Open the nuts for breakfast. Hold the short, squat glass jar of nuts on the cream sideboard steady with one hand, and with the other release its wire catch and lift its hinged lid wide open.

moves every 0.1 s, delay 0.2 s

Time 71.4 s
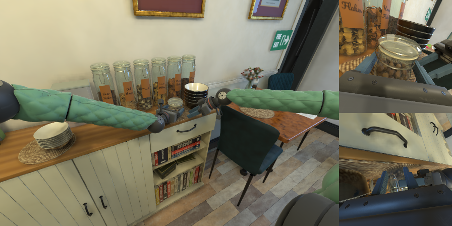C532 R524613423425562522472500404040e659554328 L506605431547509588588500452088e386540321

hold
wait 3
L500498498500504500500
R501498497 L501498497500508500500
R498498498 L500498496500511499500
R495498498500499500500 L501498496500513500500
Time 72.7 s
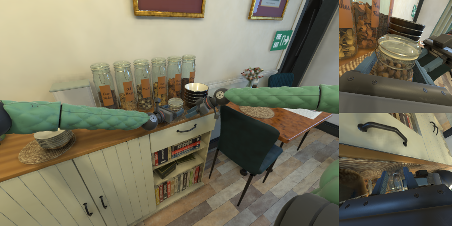C532 R521613423424562522472500404040e656545332 L507605429566509575575500434088e375554317

R496498499 L500498499500500500500
hold
hold
hold
R501498497500501500460
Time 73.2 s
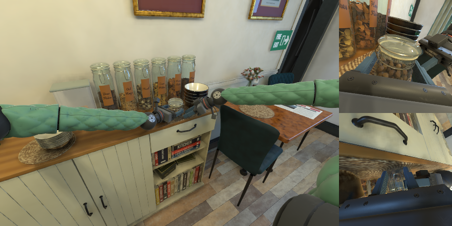C532 R519613424424562522473500404040e654542334 L507605429567509574574500433088e375554317

hold
hold
R501497499
hold
hold
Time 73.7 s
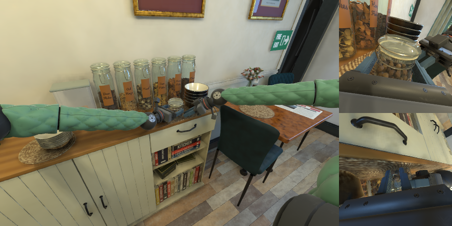C532 R519613424424562522472500404021e654542334 L506605430566509574574500433088e376554317

R501497498
R504496497
R508495496
R512493495
R514492494500499500500
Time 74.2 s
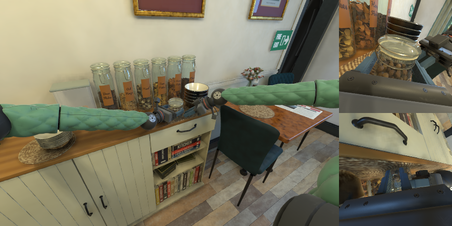C532 R520613424425562522472500404021e655543333 L507605429567508574574500433088e376554317

R515490494500499499500
R515489494499500498500
R513486494499500497500
R509485494499500496500
hold
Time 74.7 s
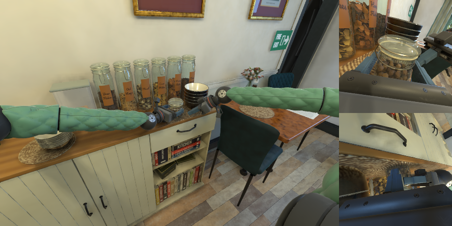C532 R525610422426564522472500404000e660554328 L507605429567509574574500433087e375554317

hold
hold
hold
L500498499500500500500
hold
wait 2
